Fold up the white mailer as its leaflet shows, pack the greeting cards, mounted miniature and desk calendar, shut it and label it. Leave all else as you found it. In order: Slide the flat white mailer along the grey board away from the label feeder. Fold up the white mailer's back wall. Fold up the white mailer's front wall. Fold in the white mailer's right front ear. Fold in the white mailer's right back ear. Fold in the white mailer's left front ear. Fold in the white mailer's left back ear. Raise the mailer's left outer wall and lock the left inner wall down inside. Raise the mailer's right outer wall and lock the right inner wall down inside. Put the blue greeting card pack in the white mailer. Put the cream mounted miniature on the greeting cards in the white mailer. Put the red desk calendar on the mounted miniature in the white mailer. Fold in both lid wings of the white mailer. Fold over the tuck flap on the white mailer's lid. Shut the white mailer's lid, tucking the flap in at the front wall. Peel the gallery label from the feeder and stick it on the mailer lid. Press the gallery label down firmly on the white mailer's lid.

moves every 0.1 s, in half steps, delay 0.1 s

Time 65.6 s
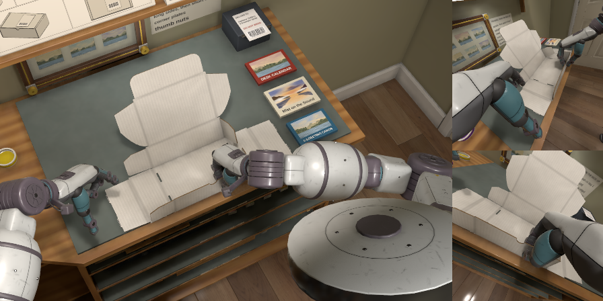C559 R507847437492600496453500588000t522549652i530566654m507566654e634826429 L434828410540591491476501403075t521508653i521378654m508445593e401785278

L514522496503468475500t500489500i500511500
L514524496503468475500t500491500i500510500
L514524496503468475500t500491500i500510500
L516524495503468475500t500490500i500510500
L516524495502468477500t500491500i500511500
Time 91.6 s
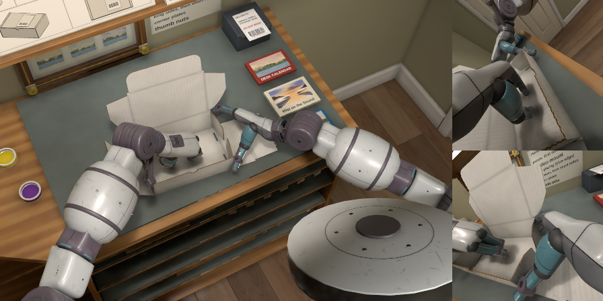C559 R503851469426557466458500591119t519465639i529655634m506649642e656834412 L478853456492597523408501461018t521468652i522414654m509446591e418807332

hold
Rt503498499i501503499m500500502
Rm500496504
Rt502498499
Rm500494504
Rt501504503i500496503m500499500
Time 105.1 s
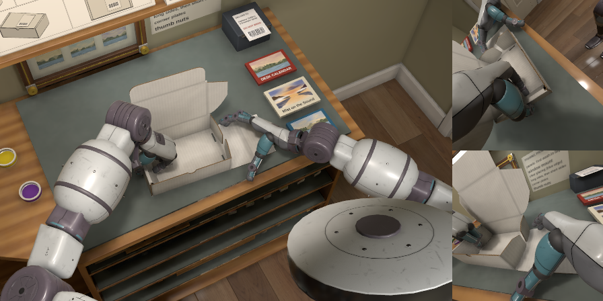C559 R514854465424557470462497592119t521463638i530651638m507654639e667833404 L456849446463593496414464464010t522462652i523416654m509446585e414794339

Rm493493503 L488494496514500470500t501484496i502513497m500500499
L489496498513500468500t501485496i502514497m500500499
L489494498513500468500t501485495i502515496
Rm493492503 L493494500510500475500t501484495i502516496m500500499
Lt502483495i503517495m500500499
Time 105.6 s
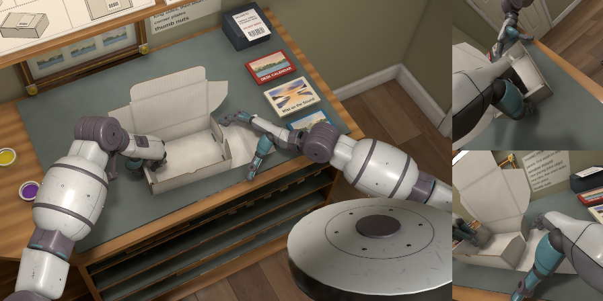C559 R514853465424557471462497592119t522463638i530651638m506654639e667832404 L455848446490599507408493461004t522457651i523420654m509445584e411798328

Li503518495m500500498
Lt502483494i503519494
Rm494492503 Lt502481494i503520494
Rm494491503 Lt502484495i503517495
L504502502499500506500t501494498i501506498
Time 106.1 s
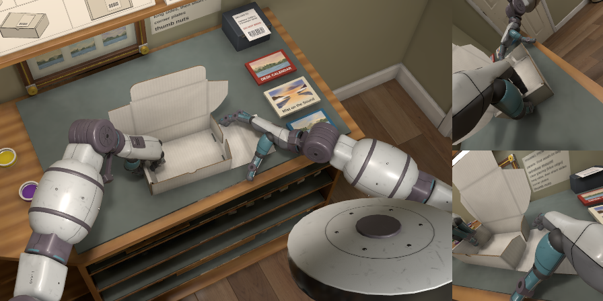C559 R514853465424557471462496592119t522463638i530651638m506653639e667832404 L454847446493599508408496461003t522456652i524421654m509445582e411799326

L510502505496500509500t500501500i500499500
L513502506494500516500
L511504507491500523500t500499499i500498500
L511506507488500529500t500498499
Rm494491504 L511508507485502533500t500499499i500497500
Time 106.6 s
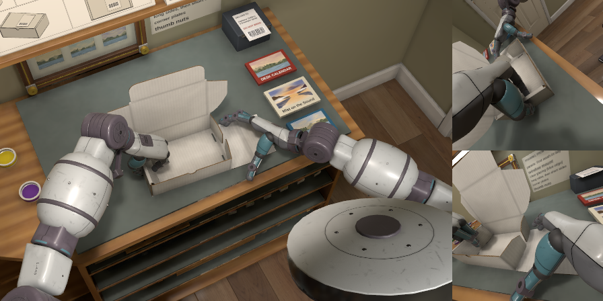C559 R514853466424557471462496592119t522463638i530651638m506653639e667832404 L456848446480598503409483462009t523462653i524419654m509445582e412797330

L510506505485500533500i499497500
L510506505487500532500t499496499
Rm494490503 L508504505491500523500t499495498
Lt499494498
Lt499492498
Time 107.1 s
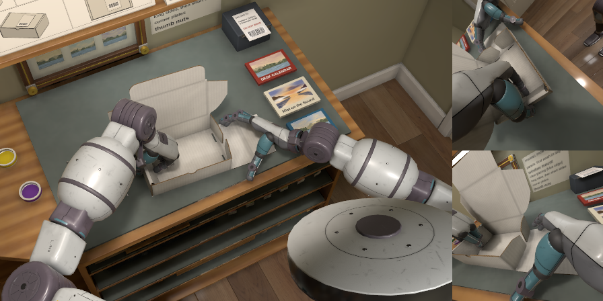C559 R514853466424557471462496592119t522463638i530651638m506653639e667832404 L456849447458590494416458465015t523465653i523415654m509445582e415793340

Lt499497500m499500511
Lt499492499i501507499m500500508
L501502502t500482495i502517496m500500503
Rm494492504 L498502501t502471490i504526492m500500496
Rm494493504 L498504501500500500500t502471490i504525492
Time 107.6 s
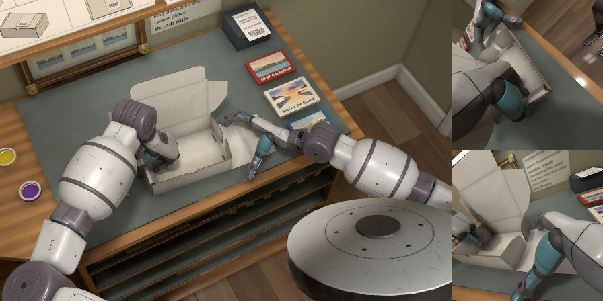C559 R514853466424557471462496592119t522463638i530651638m506651639e667832404 L456849446458590494416459465010t523463652i523419654m509446588e415793341

L498504501t502472491i504525492m500500496
Rm494493503 L498504501499500498500i503520493m500500496
Lt501473491i503517494m500500496e498494504
Rm494494502 Lt501475491i503515495m500500496
Rm494496502 Li503516494m500499497
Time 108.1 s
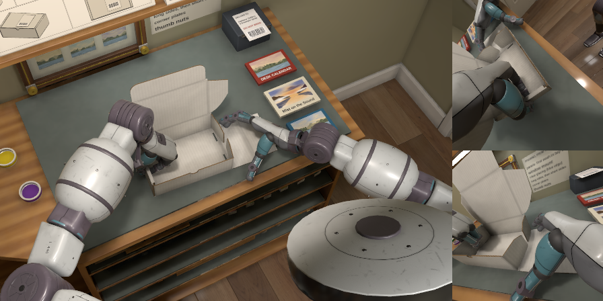C559 R514853465423557471462496592119t522463638i530651638m506650640e667833403 L456849446459591495415460465000t524455651i525429652m509446581e414793340

Lt501475490i503518493
Rm494497502 Lm500499499
Rm494497501
Rm494498501
hold
Rm494499501
hold
Rm494500501
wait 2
Rm494500501 L496502500504500491500
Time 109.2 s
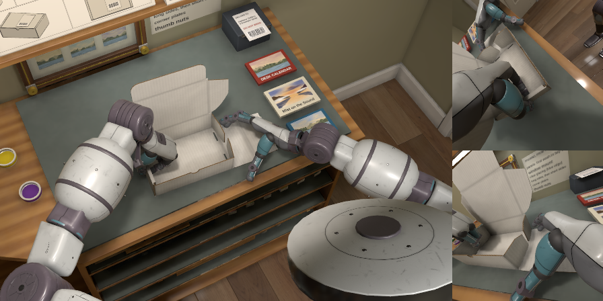C559 R514853465423557471462496593119t522463638i530651638m506651640e667833403 L456849446460591495415461465000t524454651i525428652m509444579e414793340

Rm494500500 L493500500509500477500
Rm493501500 L489498498511500469500
L489496498513500468500t502475490i503521492
L489496498513500468500
L490496499513500468500i504523491
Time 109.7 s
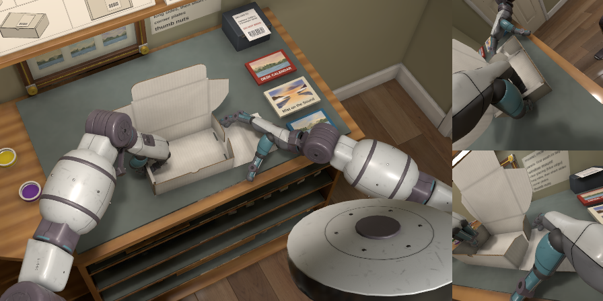C559 R514853465423557471462496592119t522463638i530651638m506651639e667833403 L455848446481598503409483462000t523451650i524427653m509445579e412796332

Rm493501500 L493498500510500479500t503478492i505525490
L496500500
hold
Rm493502500 Lt500481492i500528488
L498504501t499482492i499525489
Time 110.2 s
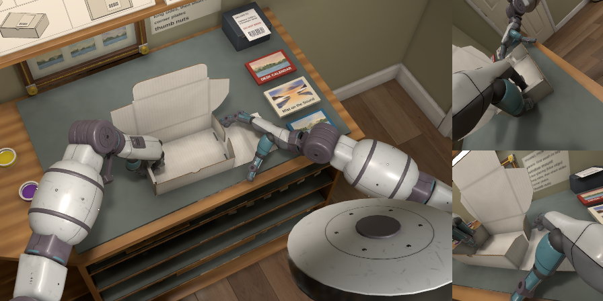C559 R514853465423557471462496592119t522463638i530651638m506652639e667833403 L455847446492599509408497461000t526449651i530425655m509445579e411799325

L498510501t498487495i495521491m500500499
L497518499t496489496i492518493
L499522503t500491497i497515495
L498522504t503492498i500512496
L496526505t503493498i501510497
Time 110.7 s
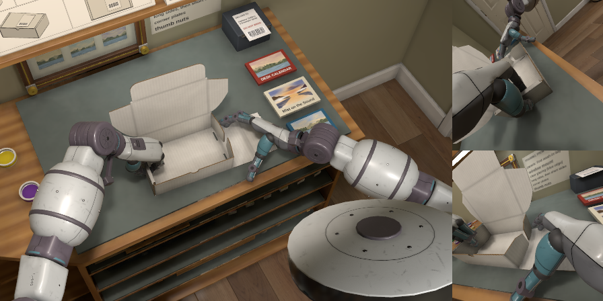C559 R514853465424557470462497592119t522463638i530651638m506653639e667833403 L455849446493599509408497462000t523452652i524427654m509445578e411800325

L494526506i501509497
R498514504493500497500 L493528504i501508497
L493530504497500499500t499492497
R496512505m494499501 L493532504i501507498m500500502
L493532504
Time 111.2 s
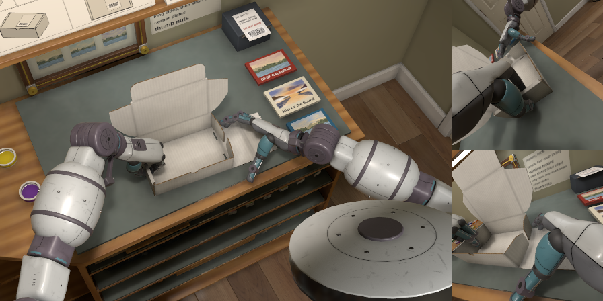C559 R514853465424557470461496592119t521463638i530651638m506654639e667833404 L455850446493599509408497462000t524453652i524428653m509444576e412801326

Rm494498501 L493534504
Li501506498
Rm494498501
Rm494497501
L490532504
hold
Lt499493498i500504499m500500503
Rm495497501 L492528503t500497499i500502499m500500501
Rm495496501 L492526503497500499500t500501500i500499500
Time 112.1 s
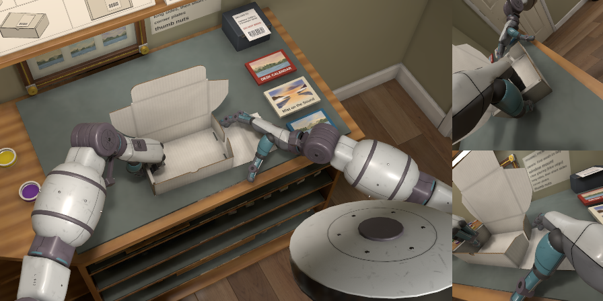C559 R514853465424557470462496592119t521463638i530651638m506654639e667833404 L455851446492599510408497462000t523454652i524428653m509443575e412801326

L494522502
L494518502i500499500m500500501
L493514500499500498500t500500499i500499500
R499510503 L493508500t500503500i500496500m500501503
R510490508 L493488500t499511500i499491501m500500505
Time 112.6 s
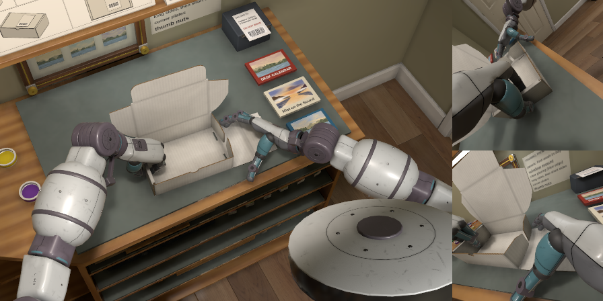C559 R514853465424557470462496592119t521463638i530651638m506652639e667833404 L455851446492599510407496463001t523456652i524427653m509443575e412801325

R524468516m494497502 L496464500t499515501i498487501m500503514
R546446528 L498438501500498500500t499512501i498489501m500501511
R561440532499498498500m502501500 L503426498500494500500t499507501i499493501m500502510
R564448533505490497500m505503499 L506434494499486498500i499498501m500500503
R551462529510482496500 L508452490497476495500m500500503e488480484
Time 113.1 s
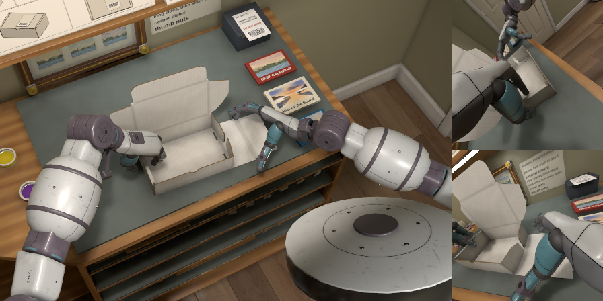C559 R522844470424558469461499592119t522463638i530651638m501650640e674824407 L454840446492599510408496461021t522471653i522412654m509445588e410797326

R537476524516474495500 L508472490496468493500m500500503e487486475
R526486519520470494500 L509482487496462493500
R520490513523468492500 L510486486496460493500
R521488515523466492500 L511482484497460492500
R520488513523466492500 L511484484497460492500
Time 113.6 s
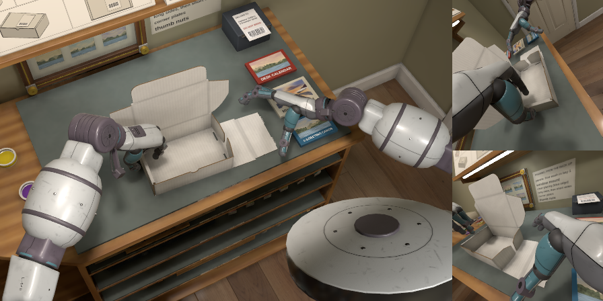C559 R532838475435566463442488581119t521463638i530651638m505652639e681810414 L457831443494600505423498437023t522472653i522412655m509446593e407794320

R520490513525466494500 L512484485496460493500
R521490515525466494500 L511486488497460495500
R523490514523466492500 L512488490497460495500
R522490512523466492500 L518494491498460494500
R520490513523468492500 L523500495498460494500
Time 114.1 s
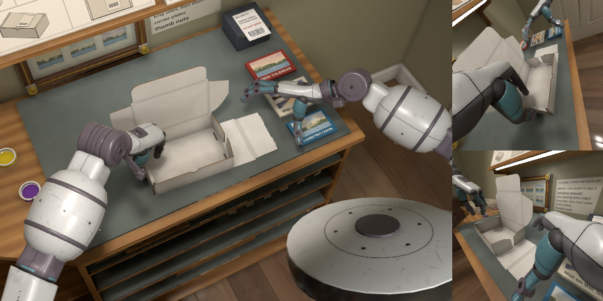C559 R538835478451578462420477556119t521463638i530651638m505652639e677809419 L460827439499600500450500414023t522472653i522412655m509446593e405793314

R519490512523468495500 L527506497500460496500
R517492513524470497500 L527506502500458496500
R513496509525472506500 L530506502500458496500
R509498506526472512500 L530508502501460497500
R507502503525474517500 L532508501501460497500e513520518
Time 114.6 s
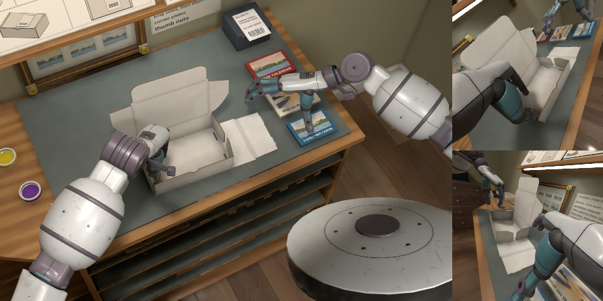C559 R543833482462587469409469527119t521463638i530651638m505652639e673809422 L466828439504600500484501401023t522472653i522412655m509446593e407797314

R505502504525476520500 L530508502501460497500e514520522
R504504502525476520500 L530508502500458496500
R504504502525476520500 L532510501500458496500
R502502503526476522500 L529508501501460497500
R502504503525474520500 L529508501499462498500
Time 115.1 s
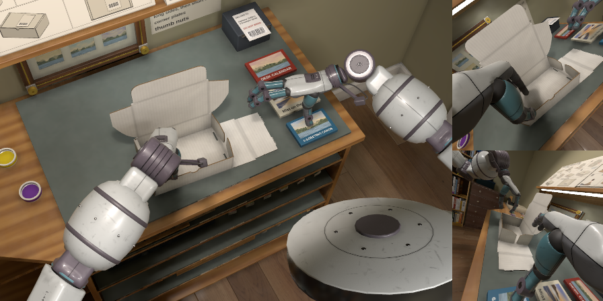C559 R544834483453586480413451497119t521463638i530651638m505652639e670816420 L474829440507600502521501402023t522472653i522412655m509446593e411804320

R503504505526474519500e478520499 L520504502499474498500
R503502505525476520500 L510502501
R501502502516484514500
R499502498
hold
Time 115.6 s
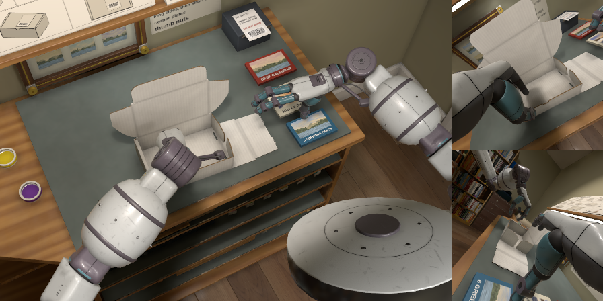C559 R544834484442580487426441469119t521463638i530651638m505652639e664822419 L478830440508600504538500408023t522472653i522412655m509446593e415808325

hold
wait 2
Lt500501500i500498500
Lt499509502i501489502m499499510
Lt499523502i502479502m497485539
Lt500530500i505467499m496459555
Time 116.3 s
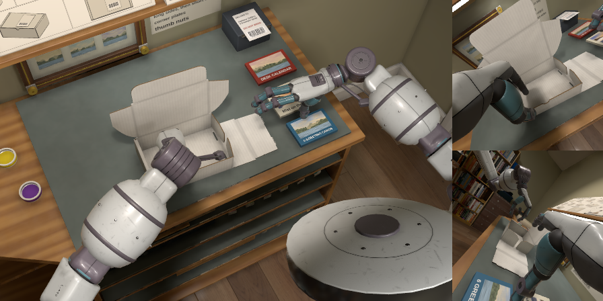C559 R544834484442580487425441469119t521463638i530651638m505652639e664821419 L478830440508600504538500408027t521474654i522408656m509446595e415808325

Lt501530497i506473497m498435546
Lt501521496i506483497m500444522
Li503491498m501467506
Lt500505499m500483500
hold
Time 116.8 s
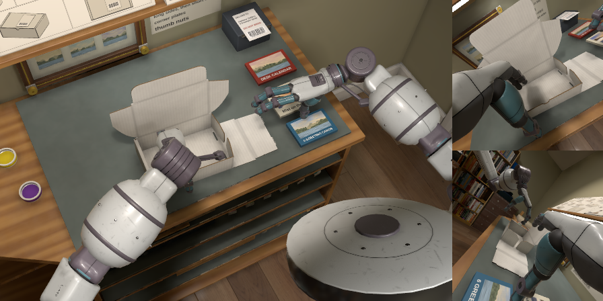C559 R544834484442580487425441469119t521463638i530651638m505652639e664821419 L478830440508600503538500408119t522513652i530371654m506376655e415808325

hold
Rt500502502i499498503m500491502 Lm500499500
Rt503508507i496491509m500455503
Rt499516511i494484512m501419482
Rt499519511i494482511m503420460
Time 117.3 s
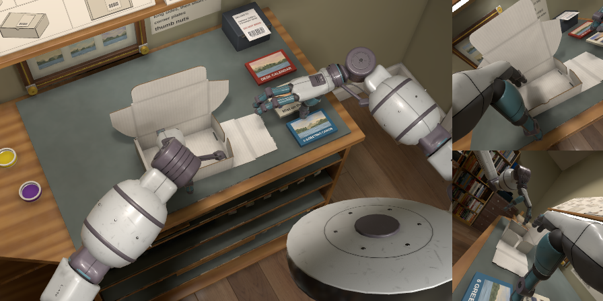C559 R544834484442580487425441469119t522466641i528649642m505636643e664821419 L478830440508600503538500408119t521514652i530370653m506370654e415808325

Rt502515507i496485507m503450457
Rt500508503i498492503m502482472
hold
Rm500499494
Rt500502501i500499501 Lt500498500i500506501m500502500
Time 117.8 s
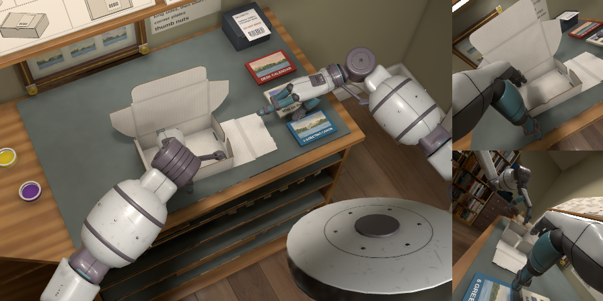C559 R544834484442580487425441469085t522485652i522628653m508555596e664821419 L478830440508600503538500408119t521514652i530370653m506370654e415808325

Rt500506502i500496501 Lt500495501i500509501m500505500
Rt500508502i500493501 Lt500492501i500511501m500508500
Rt499510501i499491501 Lt500491501i500510500m500510500
Rt499511500i499490500 Lt500490500i500510500m500511500
Rt500510500i500490500 Lt500489500i500511500m500511500
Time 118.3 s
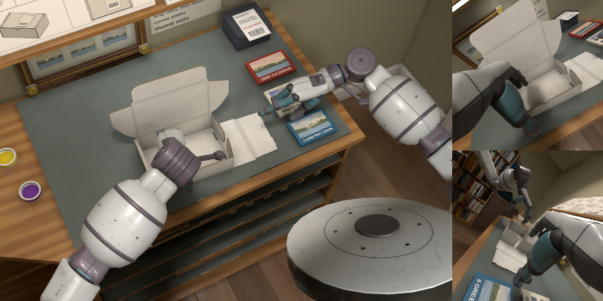C559 R544834484442580487425441469069t521496654i521617655m508554593e664821419 L478830440508600503538500408101t522504653i530384654m506380654e415808325

Rt500509500i500490500 Lt500489500i500511500m500511500
Rt500509500i500490500 Lt500489500i500511500m500511500
Rt500510500i500490500 Lt500489500i500511500m500511500
Rt500509500i500490500 Lt500489500i500511500m500511500
Rt500509500i500490500 Lt500489500i500511500m500511500
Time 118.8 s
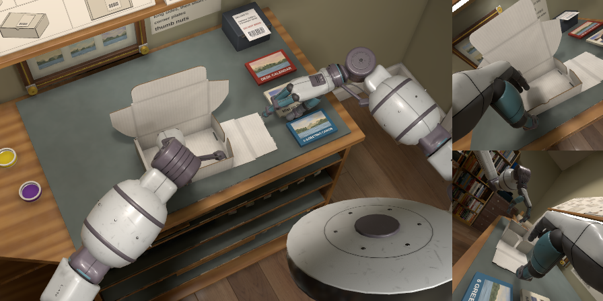C559 R544834484442580487425441469049t521509654i521603655m508554593e664821419 L478830440508600503538500408070t522489653i530400654m506396654e415808325

Rt500509500i501490500 Lt500490500i500511500m500511500
Rt500509500i500494500 Lt500491500i500511500m500511500
Rt500509500i500495500 Lt500491500i500511500m500511500
Rt500502499i500494499m500500499 Lt500491500i500505500m500511500
Rt501511498i502484497m501500497 Lt500490500i500504500m500505500
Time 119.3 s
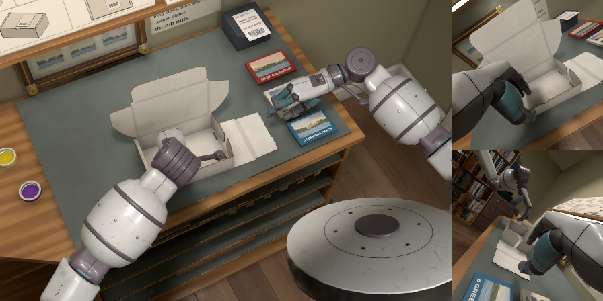C559 R544834484442580487425441469029t521523654i522591655m508554593e664821419 L478830440508600503538500408038t522474653i529418655m506413655e415808325

Rt500501500i500499500m501500500 Lt500491500m500505500
Rt500502500i500500501m500500501 Lt500495499i500507499m500503499
Ri499507501 Lt500501500i500501500m500501500
Lt499499500m500501500
Lt500493498i500503499m500502499
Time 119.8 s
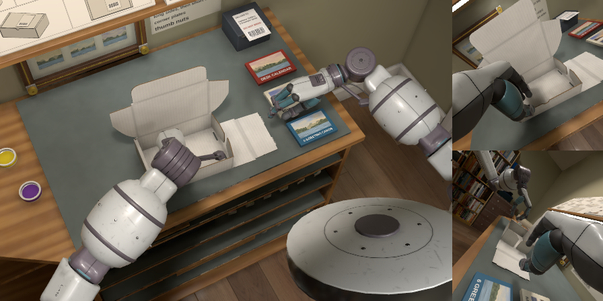C559 R544834484442580487425441469021t522528653i523585655m509554593e664821419 L478830440508600503538500408020t522463653i529425654m506421654e415808325

Lt500499500i500499500m500501500
Ri500501500 L500504500t500500501
L507520496503498501500
L512538493504496502500
L513546494e508520486
